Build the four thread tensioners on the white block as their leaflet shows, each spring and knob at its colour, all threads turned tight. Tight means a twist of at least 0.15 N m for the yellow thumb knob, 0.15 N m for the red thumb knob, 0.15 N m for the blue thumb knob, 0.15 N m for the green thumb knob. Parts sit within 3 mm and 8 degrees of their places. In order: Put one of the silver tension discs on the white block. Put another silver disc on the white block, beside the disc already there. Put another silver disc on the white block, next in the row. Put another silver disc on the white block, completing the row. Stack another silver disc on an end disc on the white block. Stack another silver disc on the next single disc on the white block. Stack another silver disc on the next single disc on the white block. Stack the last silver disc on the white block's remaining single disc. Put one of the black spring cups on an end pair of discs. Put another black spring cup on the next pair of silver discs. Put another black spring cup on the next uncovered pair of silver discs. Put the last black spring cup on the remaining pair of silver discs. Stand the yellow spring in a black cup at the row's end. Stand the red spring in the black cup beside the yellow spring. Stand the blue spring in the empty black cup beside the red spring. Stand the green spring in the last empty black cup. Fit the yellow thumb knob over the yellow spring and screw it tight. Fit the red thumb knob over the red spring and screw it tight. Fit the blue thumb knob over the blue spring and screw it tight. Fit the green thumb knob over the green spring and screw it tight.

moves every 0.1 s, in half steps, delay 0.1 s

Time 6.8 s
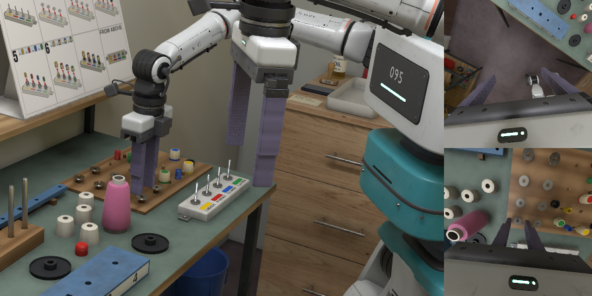C521 R475668607500600500543500590038e523577659 L519593476500600500476500597128e591541459

R500524500
R502514501
hold
R500500500
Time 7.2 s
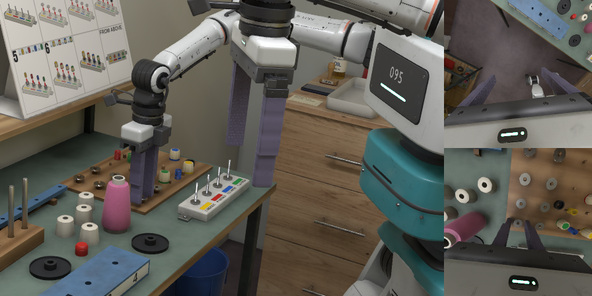C521 R475671607500600500543500590038e523578658 L519593476500600500476500597128e591541459

R500500500500500500462
hold
hold
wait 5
R500476500
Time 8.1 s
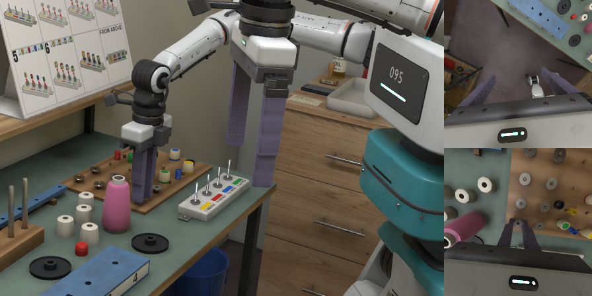C521 R475671607500600500543500590024e523578658 L519593476500600500476500597128e591541459

R500450500
R510428500e509460511
R526422499e516454522
R557446497e521464532
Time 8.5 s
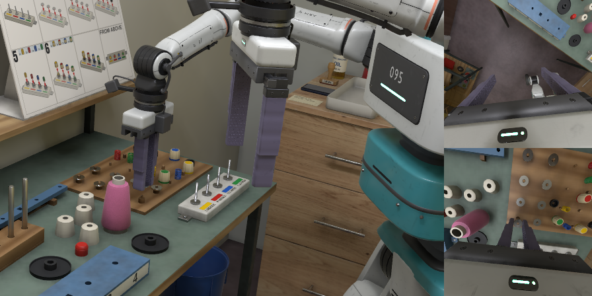C521 R476662607500600500543500590024e524573660 L519593476500600500476500597128e591541459

R587478496
R600494496
R597500496
R575508495
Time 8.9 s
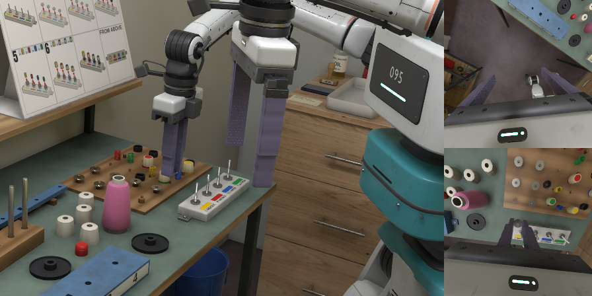C521 R495654606499600500543500590024e531567670 L519593476500600500476500597128e591541459

R547512497
R521508498
hold
hold
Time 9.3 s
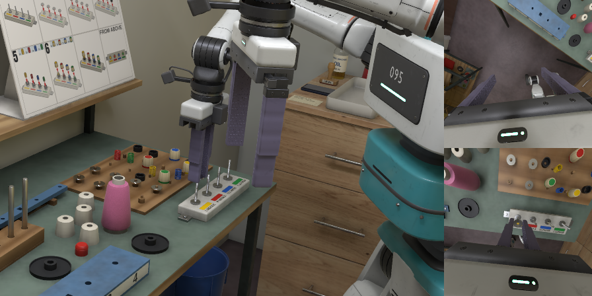C521 R504656605500600500543500590024e531568672 L519593476500600500476500597128e591541459

hold
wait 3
R500508500
R500518500
R500522500
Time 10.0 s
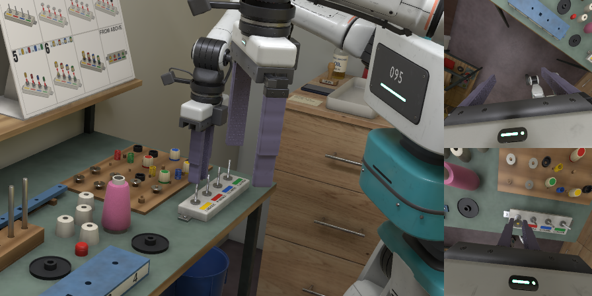C521 R504657605500600500543500590024e531568671 L519593476500600500476500597128e591541459

R500524500e496502495
R500534500
R500544500
R500542500
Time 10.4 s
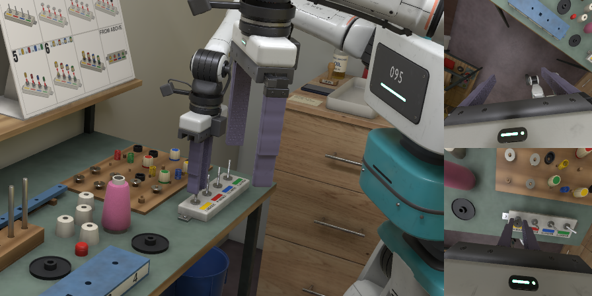C521 R504665605500600500543500590024e530571670 L519593476500600500476500597128e591541459

R500532500
R500518500
hold
hold
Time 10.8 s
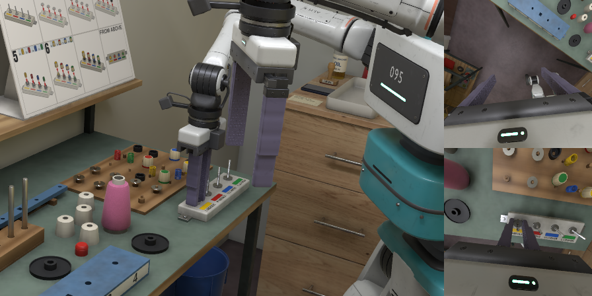C521 R504669605500600500543500590024e529573669 L519593476500600500476500597128e591541459

R500502500500500500510
hold
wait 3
R500500500
hold
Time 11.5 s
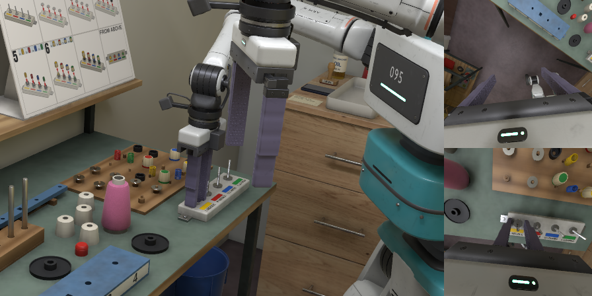C521 R504670605500600500543500590034e529573669 L519593476500600500476500597128e591541459

hold
R500474500
R496448502
R481436513
R460440528500500500503
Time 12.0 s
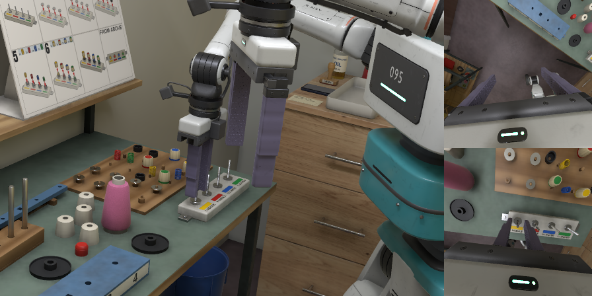C521 R503662605500600500543500590034e530571670 L519593476500600500476500597128e591541459

R437464546
R422490557e506502509
R423518555e499510502
R434536546e492520494
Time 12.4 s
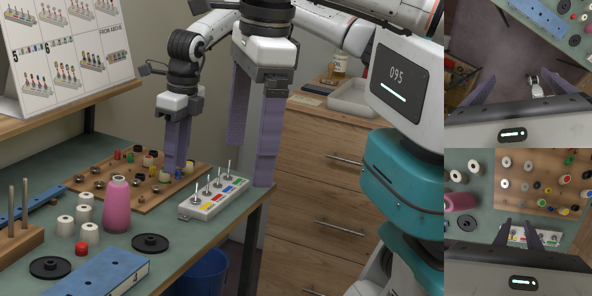C521 R489656616500600500543500590037e532569674 L519593476500600500476500597128e591541459

R463546527e492522494
R486544509e491516491
R497528500e495508494
Re500502500
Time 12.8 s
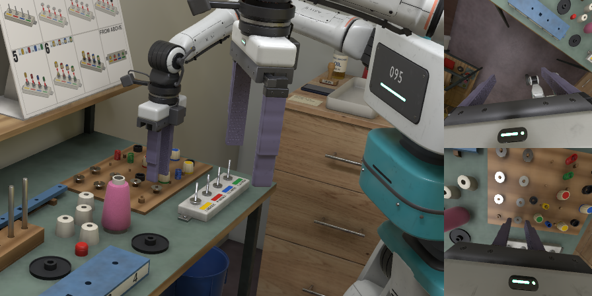C521 R482666621500600500543500590037e530573672 L519593476500600500476500597128e591541459

hold
hold
hold
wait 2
R500512500
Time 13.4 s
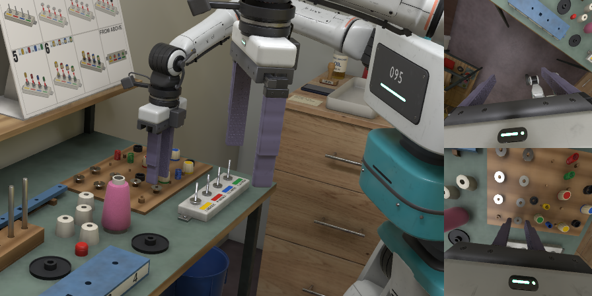C521 R482666621500600500543500590037e530573672 L519593476500600500476500597128e591541459

R500524500
R500528500
R500524500
R500514500
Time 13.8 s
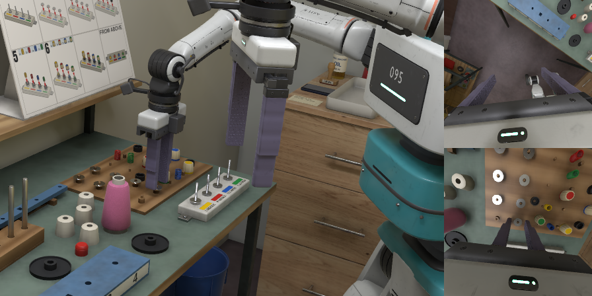C521 R482670621500600500543500590037e530575672 L519593476500600500476500597128e591541459

hold
hold
R500500500500500500463
hold
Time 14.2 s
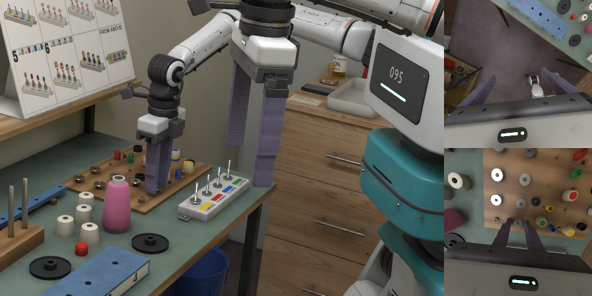C521 R482671621500600500543500590037e530576671 L519593476500600500476500597128e591541459

hold
hold
hold
hold
R500476500
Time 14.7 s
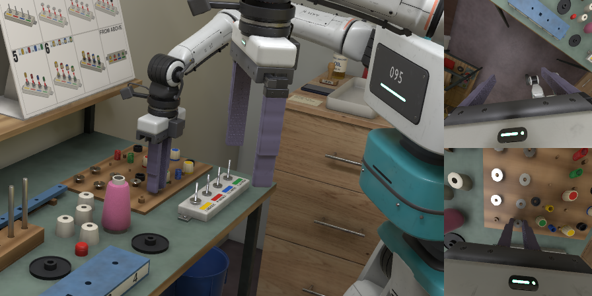C521 R482671621500600500543500590024e530576671 L519593476500600500476500597128e591541459

R501450498
R510430497
R524424498
R554444494
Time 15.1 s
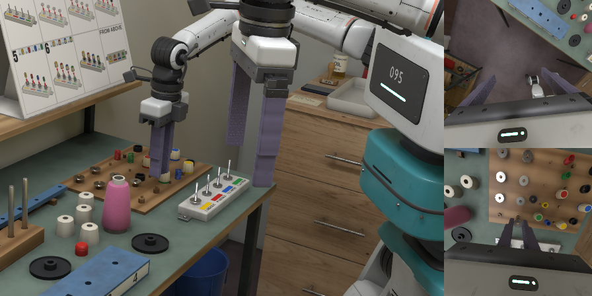C521 R483660620499600500543500590024e531572673 L519593476500600500476500597128e591541459

R584474490
R597494489e528490533
R594500489e524492528
R573508491e516500519
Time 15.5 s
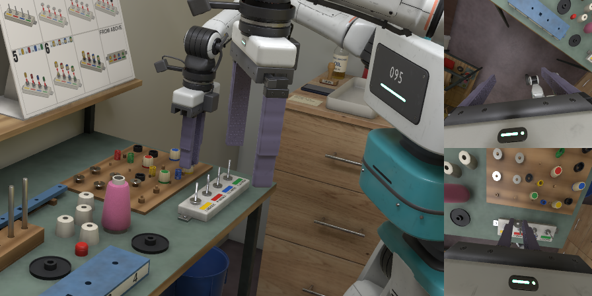C521 R501654618499600500543500590024e537569680 L519593476500600500476500597128e591541459

R546512494e507504510
R520508497e502502504
R506504499
hold
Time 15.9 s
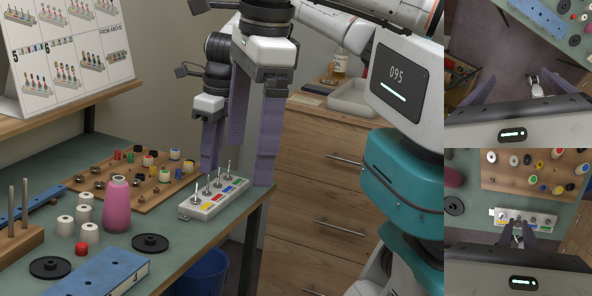C521 R509656617500600500543500590024e540569683 L519593476500600500476500597128e591541459

hold
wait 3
R500506500
R500516500
R500522500
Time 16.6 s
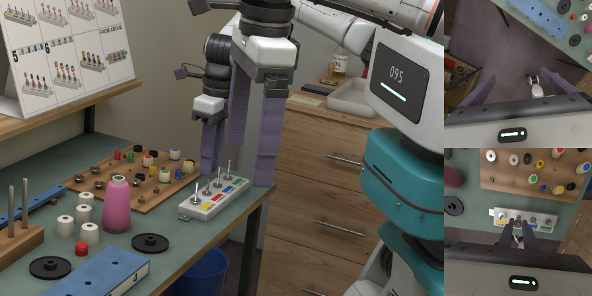C521 R509658617500600500543500590024e539570683 L519593476500600500476500597128e591541459

R500526500
R500534500
R500542500
R499540502
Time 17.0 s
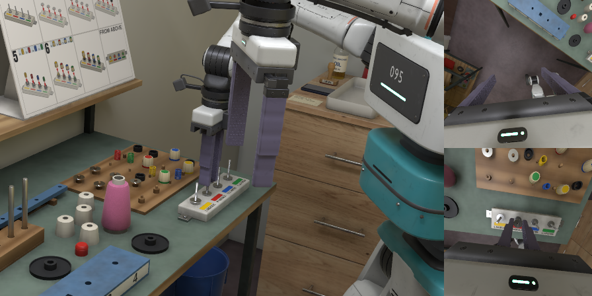C521 R509664617500600500543500590024e538571682 L519593476500600500476500597128e591541459

R500530500
R500516500
hold
hold
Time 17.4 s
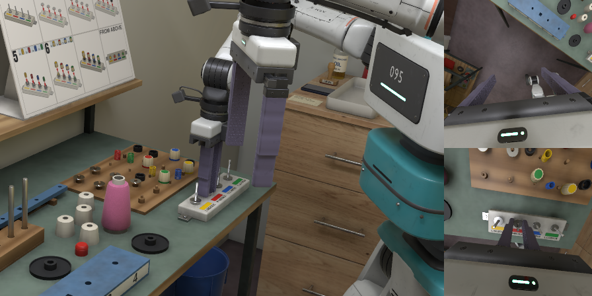C521 R509669617500600500543500590024e537574681 L519593476500600500476500597128e591541459

R500500500
R500500500500500500510
hold
hold
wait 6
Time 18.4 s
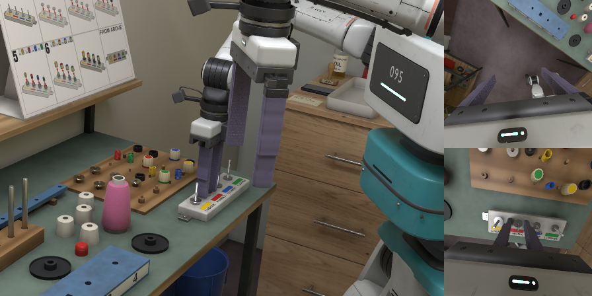C521 R509669617500600500543500590034e537574681 L519593476500600500476500597128e591541459

hold
R500476500
R497452500
R480438498e506472499
R458438494
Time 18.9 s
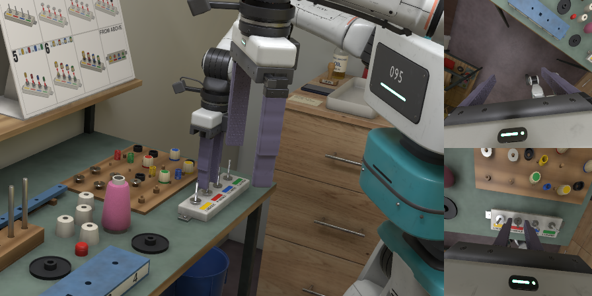C521 R509662617500600500543500590034e538572682 L519593476500600500476500597128e591541459

R430460491
R408486490500500500503
R399500489
R399502489e462502443
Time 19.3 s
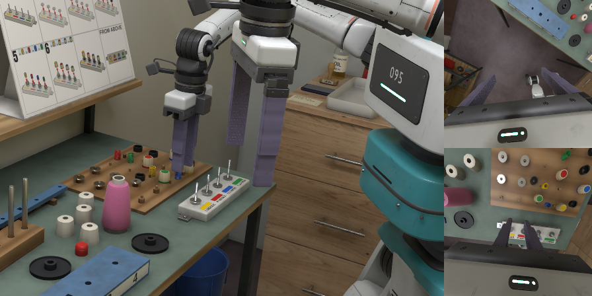C521 R492655615500600500543500590034e534569677 L519593476500600500476500597128e591541460

R399500489
R398504490
R410522491
R429540493
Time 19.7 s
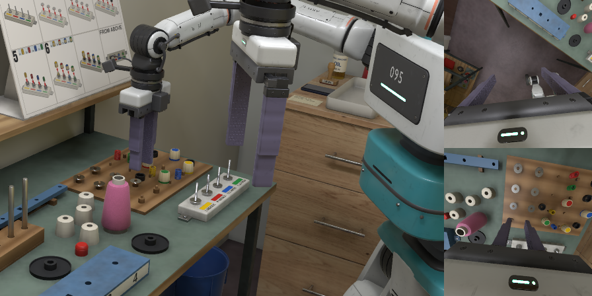C521 R468657613501600500543500590037e524573659 L519593476500600500476500597128e591541459

R458546497
R484542498
R496526499
hold
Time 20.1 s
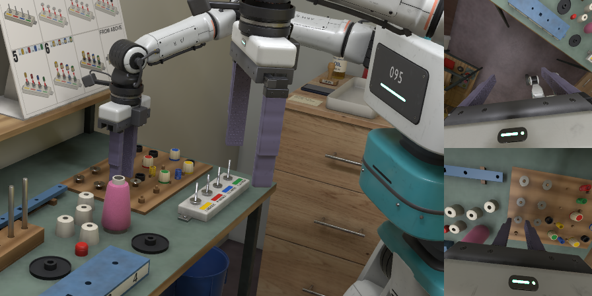C521 R463665612500600500543500590037e522578654 L519593476500600500476500597128e591541459

R499502502
hold
hold
hold
hold
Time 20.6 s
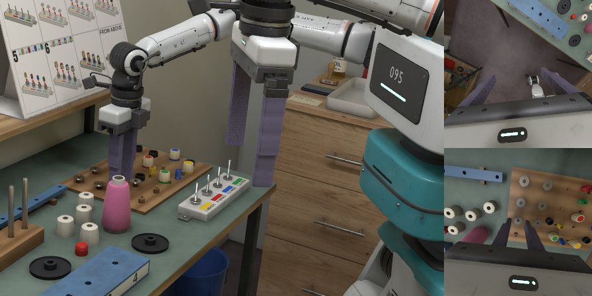C521 R463665612500600500543500590037e522578654 L519593476500600500476500597128e591541459

R500512500
R502524501
R502530501
R500526500
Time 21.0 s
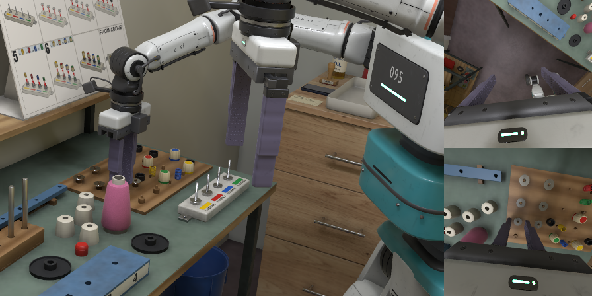C521 R463669612500600500543500590037e522580654 L519593476500600500476500597128e591541459

R500514500
hold
R500500500
R500500500500500500463
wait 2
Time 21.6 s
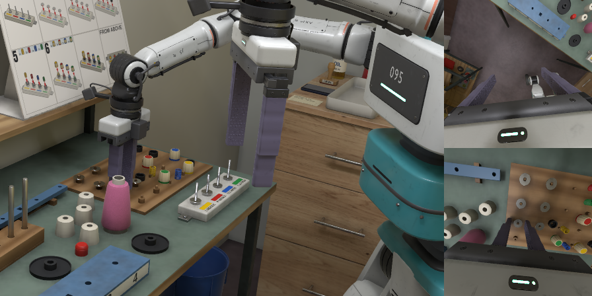C521 R463671612500600500543500590037e522581654 L519593476500600500476500597128e591541459

hold
hold
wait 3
R500474500
R502446501
